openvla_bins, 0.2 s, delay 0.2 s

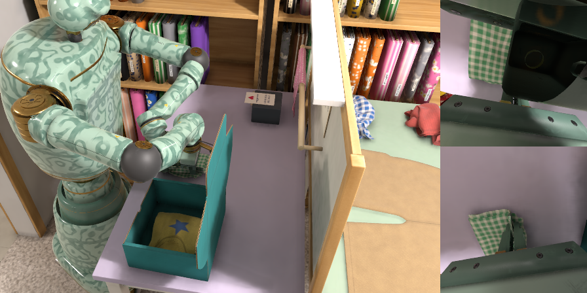R -89 78 1302, 1 66 75, -16 74 -65, 4. L -184 68 1312, 9 66 74, -16 75 -65, 4. Base. Camera 944, 0 -75 -66

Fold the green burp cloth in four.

129 123 125 126 128 128 0 129 123 126 126 127 130 0 128 128 128
